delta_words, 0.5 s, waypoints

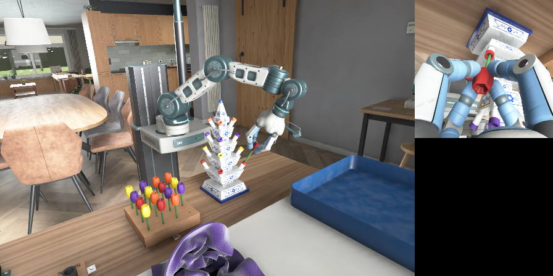R 171 359 925, -44 86 26, -87 -35 -34, 20, tips 0 -19 157, 19 0 157, 0 20 157, -20 0 157. Base. Camera 1306, -2 32 95, 100 5 0

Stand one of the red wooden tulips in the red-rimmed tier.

R up 1 away 1 tipaway 0 open 16t500491500i509500500m500509499r491500500 B500500500
